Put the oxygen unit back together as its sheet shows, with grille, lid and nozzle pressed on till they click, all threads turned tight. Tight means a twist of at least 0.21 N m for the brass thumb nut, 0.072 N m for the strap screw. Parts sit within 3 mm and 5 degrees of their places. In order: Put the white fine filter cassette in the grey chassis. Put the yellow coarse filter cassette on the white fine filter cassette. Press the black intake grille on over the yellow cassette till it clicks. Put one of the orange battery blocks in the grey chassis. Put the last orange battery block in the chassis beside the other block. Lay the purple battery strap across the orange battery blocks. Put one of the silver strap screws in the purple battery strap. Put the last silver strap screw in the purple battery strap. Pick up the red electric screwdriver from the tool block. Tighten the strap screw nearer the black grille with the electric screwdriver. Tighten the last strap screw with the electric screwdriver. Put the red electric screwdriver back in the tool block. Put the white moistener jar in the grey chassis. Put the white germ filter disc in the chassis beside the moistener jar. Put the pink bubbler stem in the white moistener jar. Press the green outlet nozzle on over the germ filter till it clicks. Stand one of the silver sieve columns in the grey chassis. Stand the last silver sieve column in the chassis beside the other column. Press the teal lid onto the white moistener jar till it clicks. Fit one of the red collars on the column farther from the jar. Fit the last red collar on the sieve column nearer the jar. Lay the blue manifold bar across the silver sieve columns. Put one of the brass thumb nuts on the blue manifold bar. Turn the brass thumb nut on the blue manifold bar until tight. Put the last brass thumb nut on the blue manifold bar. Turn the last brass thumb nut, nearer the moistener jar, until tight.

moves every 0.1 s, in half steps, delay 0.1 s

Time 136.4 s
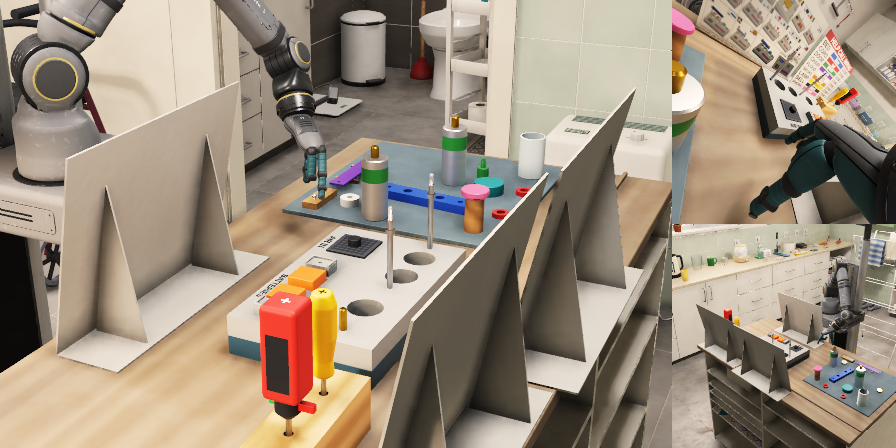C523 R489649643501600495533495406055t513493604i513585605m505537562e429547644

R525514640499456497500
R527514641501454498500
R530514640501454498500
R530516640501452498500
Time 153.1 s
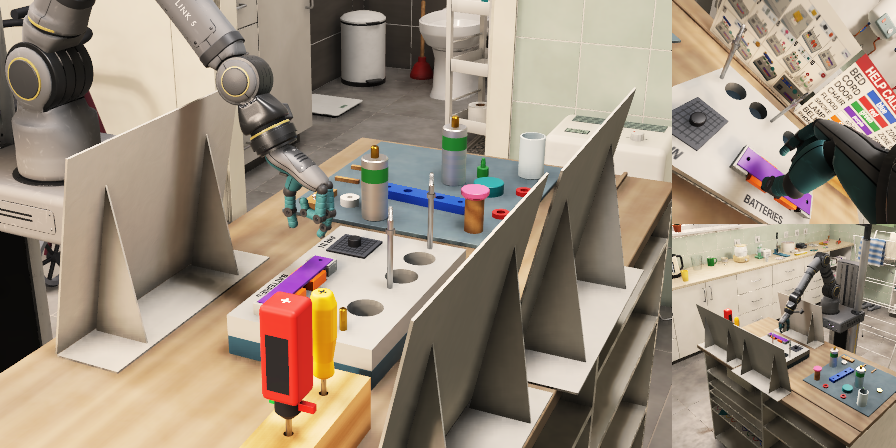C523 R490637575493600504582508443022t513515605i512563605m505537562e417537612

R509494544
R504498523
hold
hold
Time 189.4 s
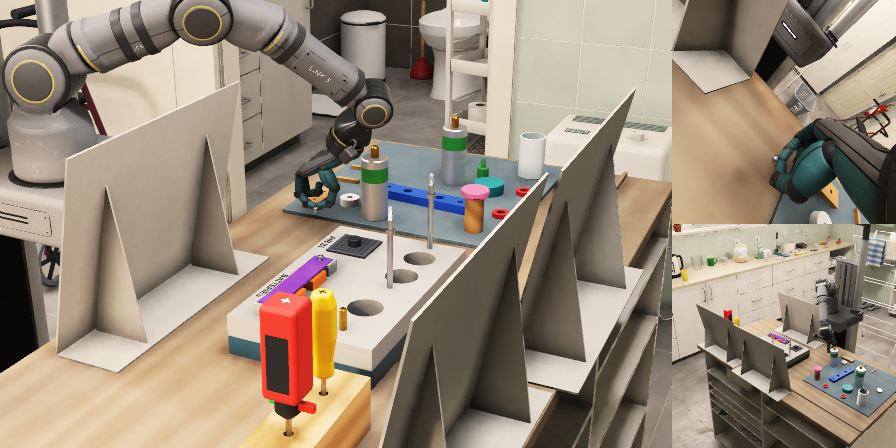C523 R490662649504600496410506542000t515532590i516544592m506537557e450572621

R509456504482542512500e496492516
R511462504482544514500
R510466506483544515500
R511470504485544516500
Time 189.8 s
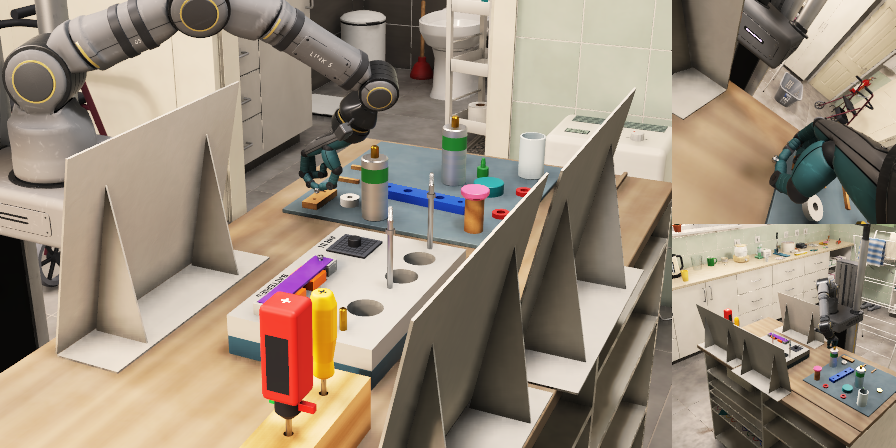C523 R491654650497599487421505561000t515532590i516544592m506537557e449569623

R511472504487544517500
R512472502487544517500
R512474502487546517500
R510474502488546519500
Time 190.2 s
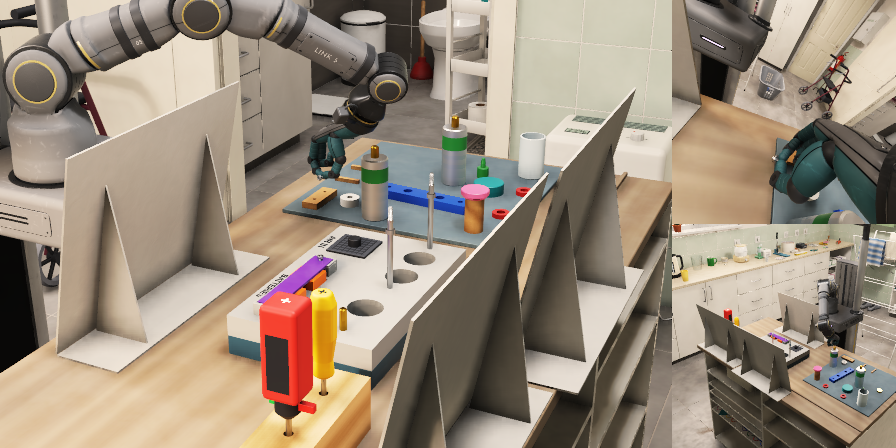C523 R493649651483597481438505578000t515532590i516544592m506537557e450571624

R510476502490544520500
R512474502492544521500
R513476501492544521500
R511476500494544521500
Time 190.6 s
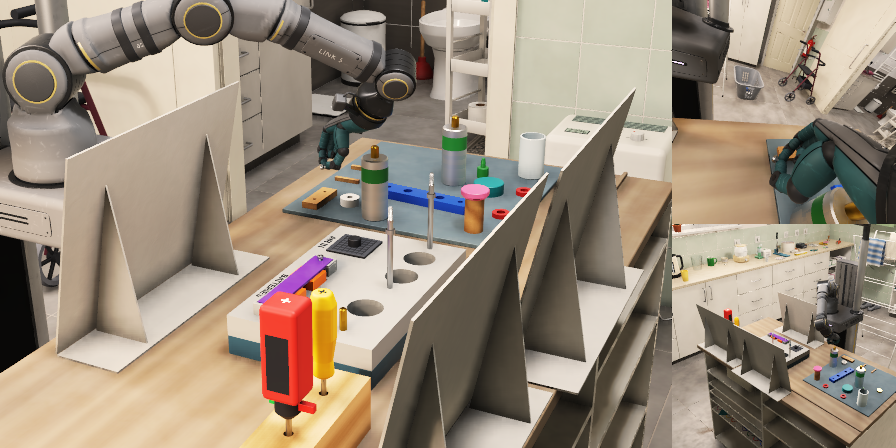C523 R494645651468593481459505591000t515532590i516544592m506537557e451573623

R511478500496544522500
R511476500498544521500
R511478498498546521500
R511478498500546522500
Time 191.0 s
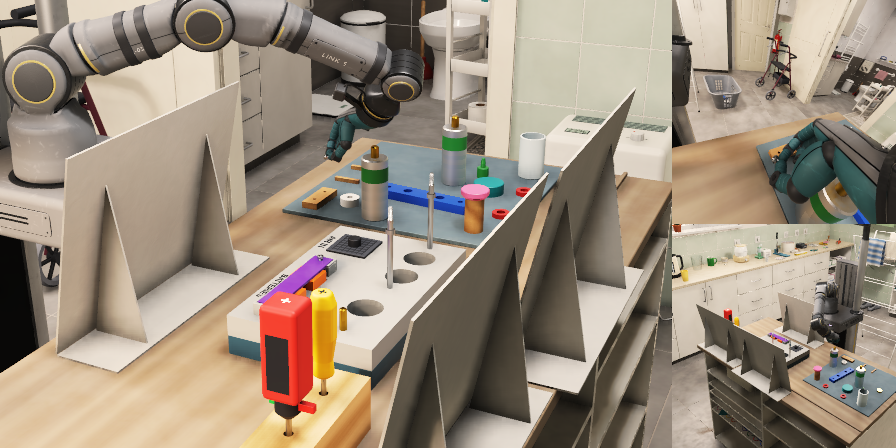C523 R495641652453588488483504598000t515532590i516544592m506537557e451575622

R511478498500546522500
R509478499502544522500
R509478499504544523500
R509480499505544521500
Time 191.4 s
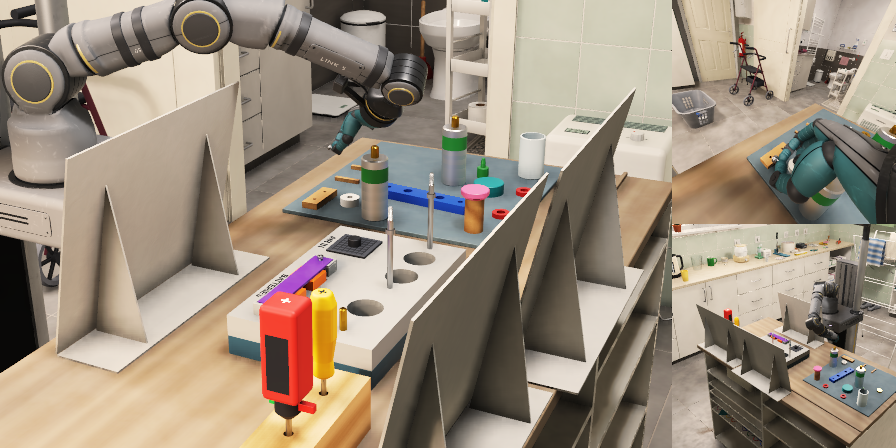C523 R497638652442581502508504600000t515532590i516544592m506537557e451575618

R510480497507544520500
R510480497507544520500
R508480497508542518500
R506482496509536516500
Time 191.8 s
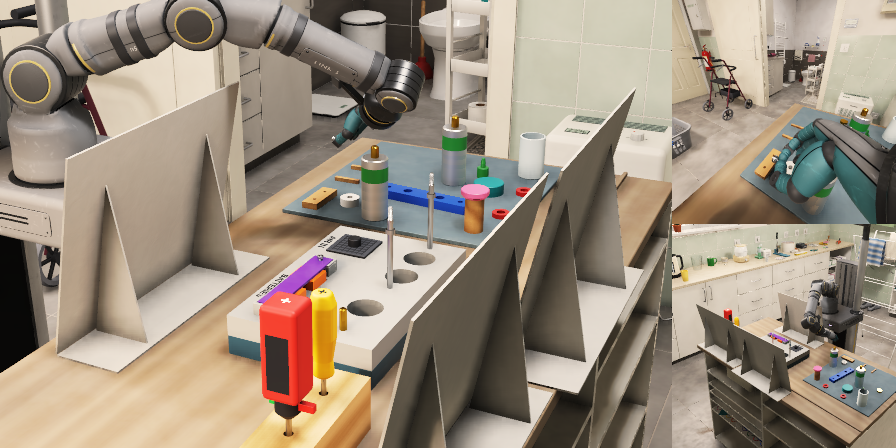C523 R498635653435573519532503595000t515532590i516544592m506537557e450572615

R505486498508528514500
R503492497505518508500
hold
hold
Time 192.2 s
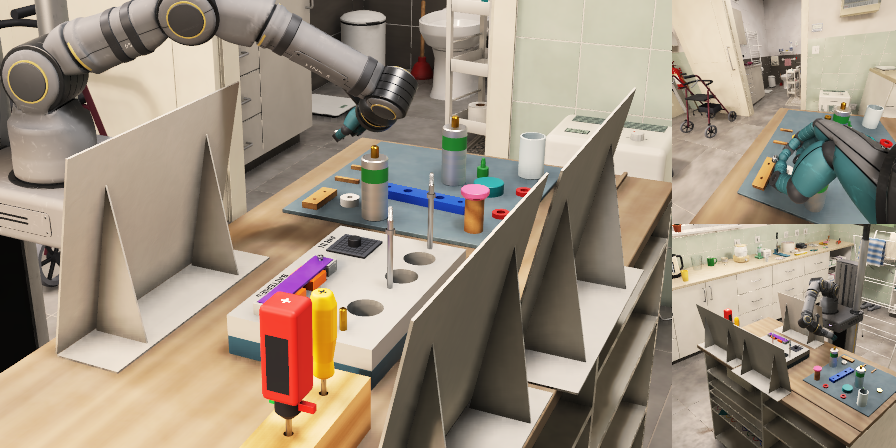C523 R499632653434567534548503588000t515532590i516544592m506537557e448570611

hold
hold
B500496500
B499489500
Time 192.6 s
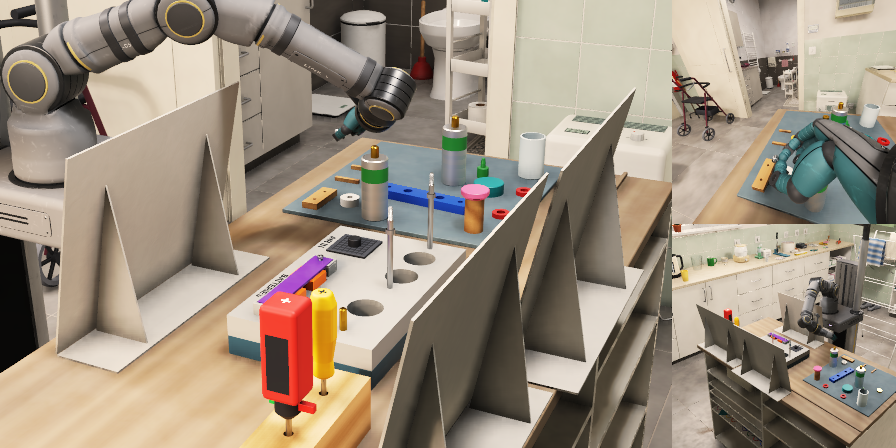C523 R499632653434566535549503587000t515532590i516544592m506537557e448570611

R497498497 B498480500
B498472500
B497464500
B497457500
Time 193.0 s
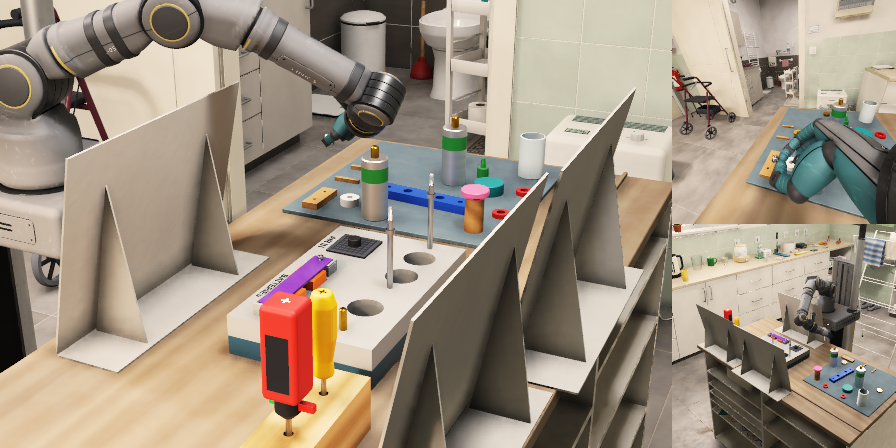C523 R494632645434566535549503587000t515532590i516544592m506537557e444569604

B496451499
B496445499
B495440500
R499498497 B495436500
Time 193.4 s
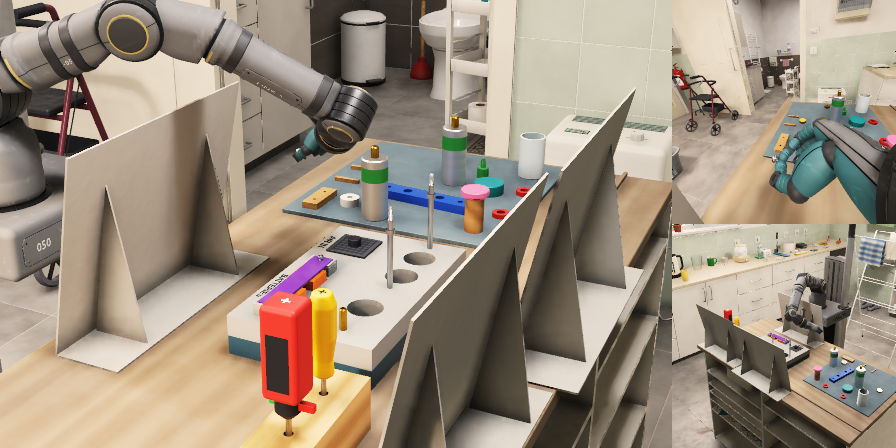C523 R483632625434566535549503587000t515532590i516544592m506537557e433569586

B495433500
B495431500
B495430499
B494430499
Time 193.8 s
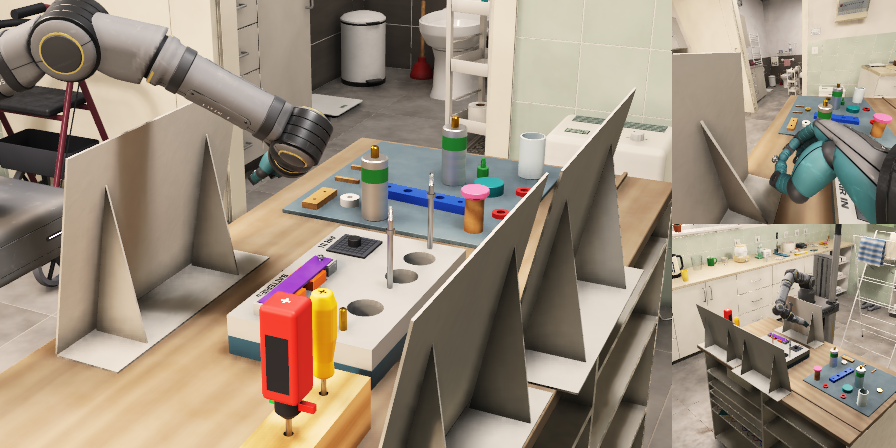C523 R468632600434566535549503587000t515532590i516544592m506537557e419569561

B494430500
B495432500
B495435500
B495440499
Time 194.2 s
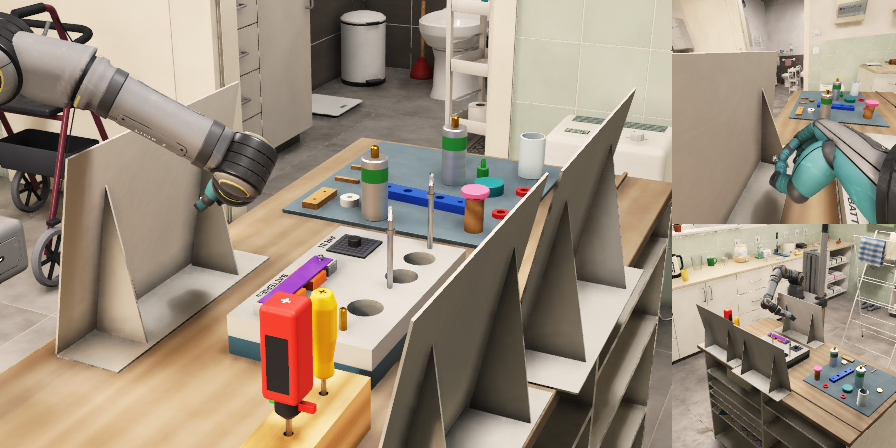C523 R453632574434566535549503587000t515532590i516544592m506537557e403569535

B496444499
B497450500
B497456500
B497463500
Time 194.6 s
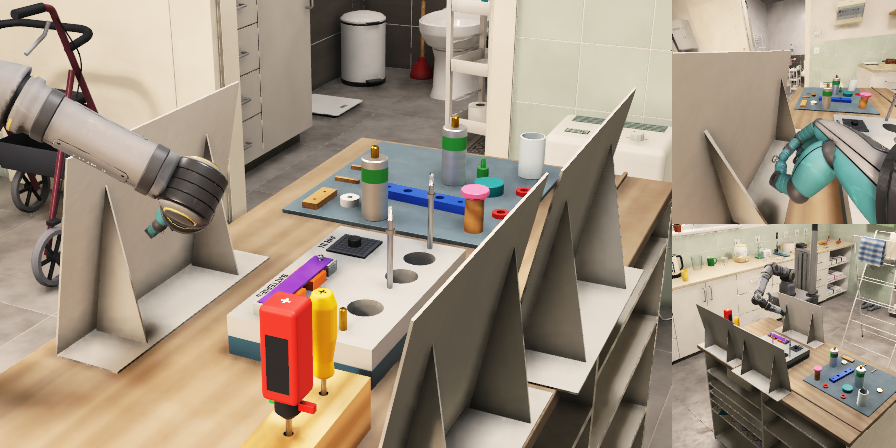C523 R441632553434566535549502587000t515532590i516544592m506537557e391569514

B497470500
B498478500
B499486500
hold
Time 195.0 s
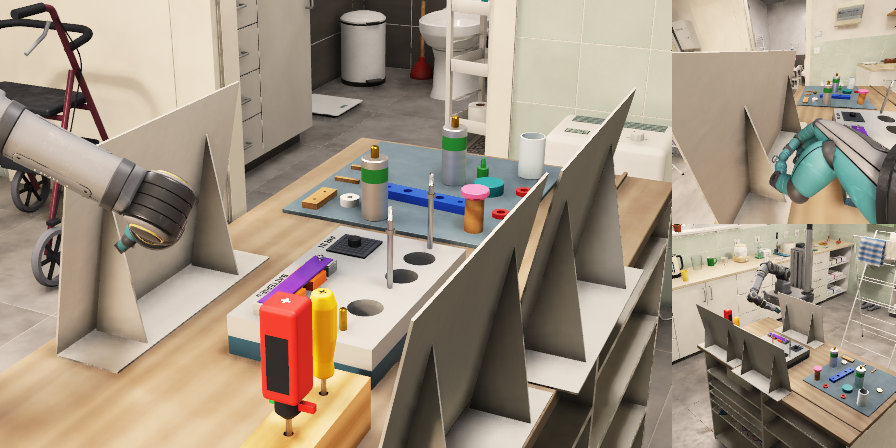C523 R434632543434566535549502587000t515532590i516544592m506537557e384569502

hold
hold
R503494499503508503500 B500500500
R506492496506516507500
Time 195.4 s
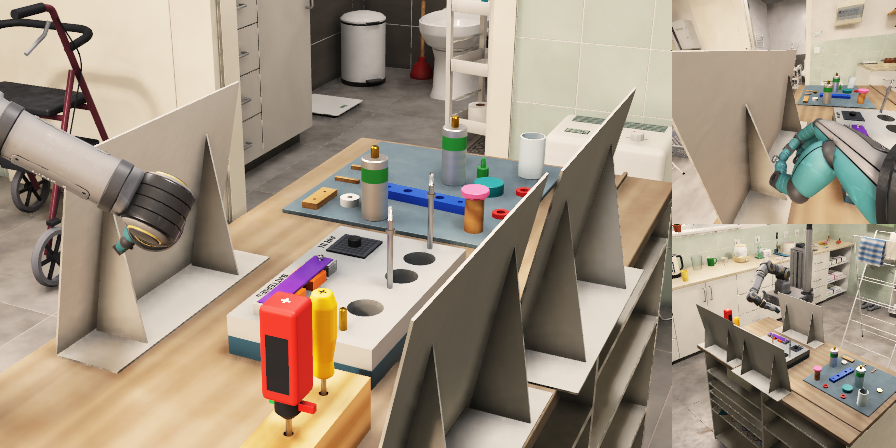C523 R434632543434566535549503587000t515532590i516544592m506537557e383569501

R513496494508526512500
R517506496511534515500
R521514495515540517500
R525520497517542517500
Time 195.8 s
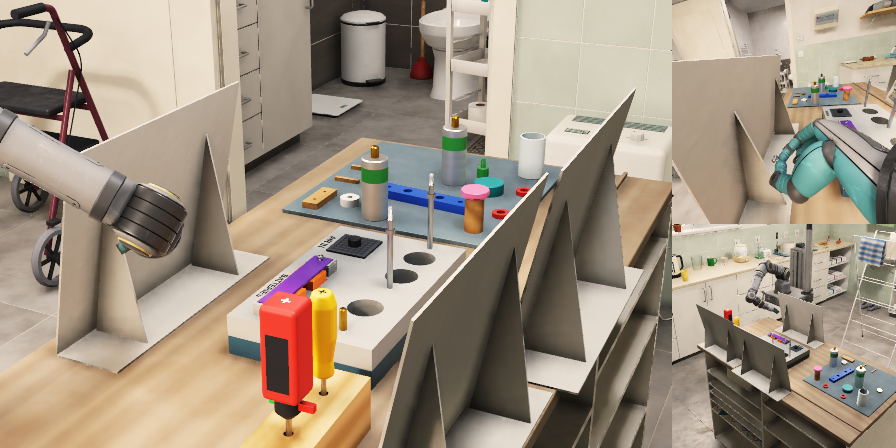C523 R437632543436560548561502579000t515532590i516544592m506537557e382569499

R527522497517544517500
R531522497518544515500
R533520498520544514500
R535520498521544512500
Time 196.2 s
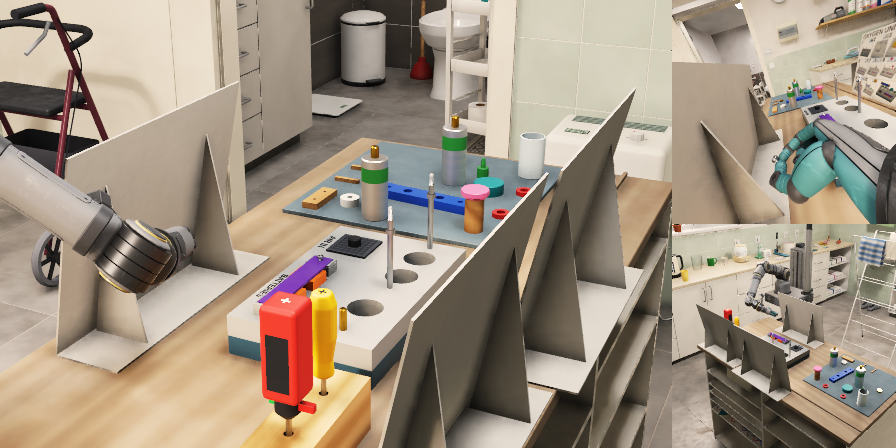C523 R442635543445549568578502562000t515532590i516544592m506537557e382571495

R534520500521544512500
R536520501522544510500
R538520502522544509500
R540518502523544507500
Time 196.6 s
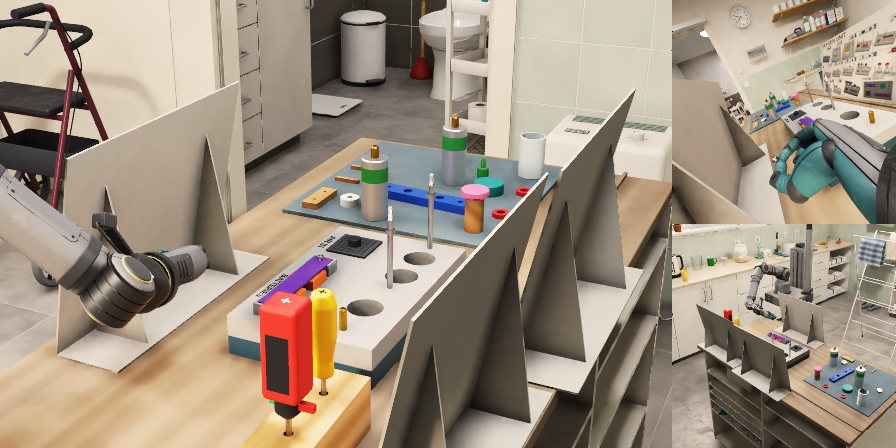C523 R448638544461536585591501541000t515532590i516544592m506537557e382574491

R542516503523544507500
R544514504524544505500
R545514505525546503500
R547512505525546503500i501497498
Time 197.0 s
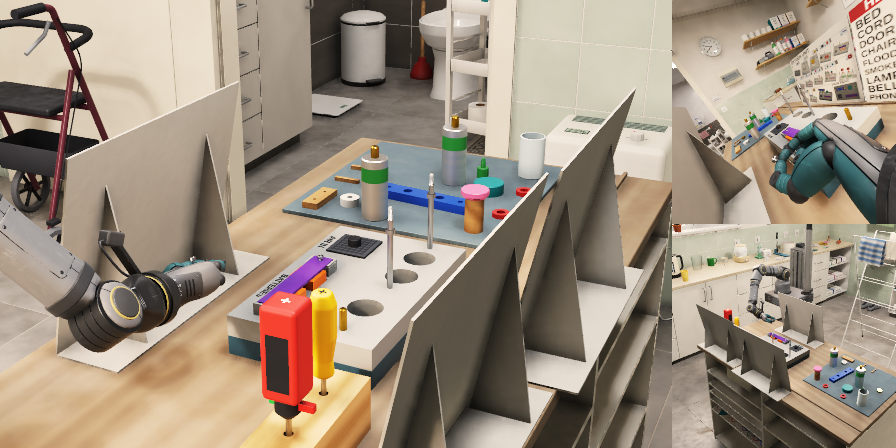C523 R456640545482523596598501518000t515532590i516544592m506537557e382578487

R549512506523546500500t501503499e503538486
R551512507523544500500m500500499e507542494
R552512509524544499500m500501498
R556510511525544497500
